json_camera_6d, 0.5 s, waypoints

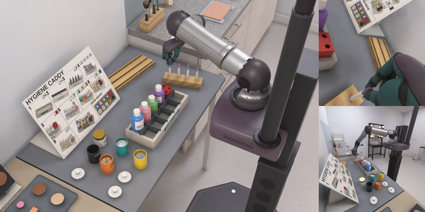R 52 -210 1956, -7 72 69, -97 11 -21, 0, tips 15 41 124, 17 53 126, 6 44 71, -10 40 64, -21 39 57. Base. Camera 1357, 0 -71 -71
{"arm": {"position": [0.052, -0.210, 1.956], "rotation": [0.225, 0.689, -0.689, -0.972, 0.109, -0.209], "gripper": 0.000, "thumb": [0.015, 0.041, 0.124], "index": [0.017, 0.053, 0.126], "middle": [0.006, 0.044, 0.071], "ring": [-0.010, 0.040, 0.064], "little": [-0.021, 0.039, 0.057]}, "base": [0.000, 0.000, 0.000]}

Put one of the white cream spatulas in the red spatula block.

{"arm": {"position": [0.051, -0.237, 1.928], "rotation": [0.199, 0.692, -0.694, -0.977, 0.091, -0.191], "gripper": 0.000, "thumb": [0.017, 0.051, 0.121], "index": [0.018, 0.044, 0.122], "middle": [0.006, 0.044, 0.066], "ring": [-0.010, 0.040, 0.059], "little": [-0.020, 0.040, 0.053]}, "base": [0.000, 0.000, 0.000]}
